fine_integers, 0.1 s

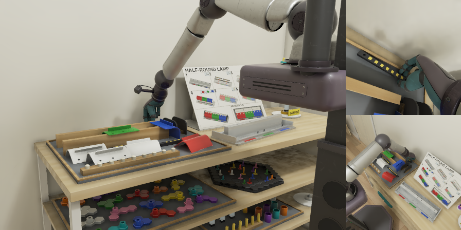R 725 104 22, -4 1 -100, 99 -10 -4, 17, tips 15 29 125, 23 61 125, 6 61 124, -10 40 66, -21 39 59. Base. Camera -451 745 369, 82 -53 -22, -54 -84 1
72506,10382,2232,-23057,-20831,397,1742,1499,2864,12466,2321,6109,12455,574,6101,12353,-996,4015,6633,-2100,3925,5936,0,0,0

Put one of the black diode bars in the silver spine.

72368,10374,1571,-23015,-20807,497,2159,1505,2918,12458,2421,6615,12591,676,6607,12635,-1027,4052,6605,-2068,3926,5925,4,13,1
